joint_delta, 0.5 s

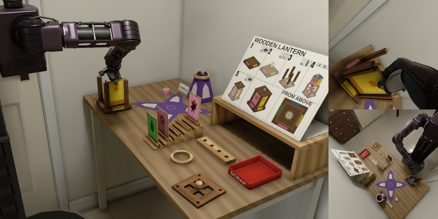R joints 90 12 -123 98 -140 21 -152, 466 120 947, 35 6 -94, 0 100 6, 0, tips 13 32 104, 19 43 106, 4 42 105, -8 33 51, -17 32 45. Torso joints 760. Base. Camera -144 -1269 1512, 49 76 -42, 84 -54 1

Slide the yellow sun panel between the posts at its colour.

R481499503489485500498500t502512495i498494497m500495497r500500500l501500501 B500500500
